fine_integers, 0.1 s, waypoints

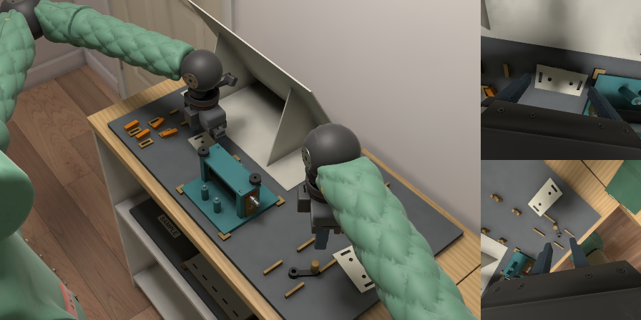R 577 -184 175, 0 0 -100, -60 -80 0, 34. L 607 243 44, 0 0 -100, -3 -100 0, 110. Camera 109 -620 1033, 39 56 -73, 82 -57 -1
57663,-18437,17526,29814,-9862,86,3407,60667,24325,4414,31393,-508,12,10996

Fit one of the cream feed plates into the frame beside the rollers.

57417,-23137,17526,31398,-761,49,3407,60650,24390,4395,31397,-459,-12,10996
